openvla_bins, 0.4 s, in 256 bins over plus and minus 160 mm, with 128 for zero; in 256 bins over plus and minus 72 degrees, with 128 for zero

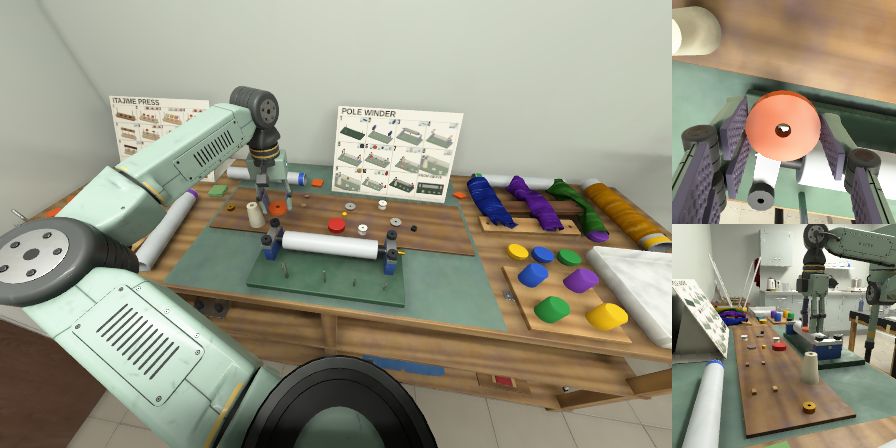R -161 -55 614, -1 70 72, 100 -3 4, 49. Base. Head 2 45. Camera 530, 0 -71 -71

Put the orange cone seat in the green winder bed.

143 178 77 128 136 135 86 128 128 128 128 128
